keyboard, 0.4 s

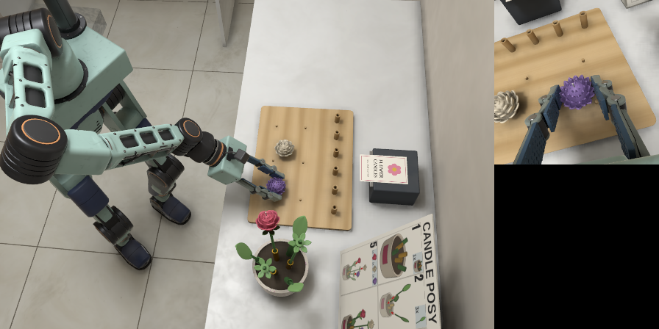R -11 1121 559, 71 69 -11, -16 0 -99, 48. Camera 1162, -6 87 48, 100 7 0

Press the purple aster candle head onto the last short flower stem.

> a8 r48 s9 i1 e2 x9
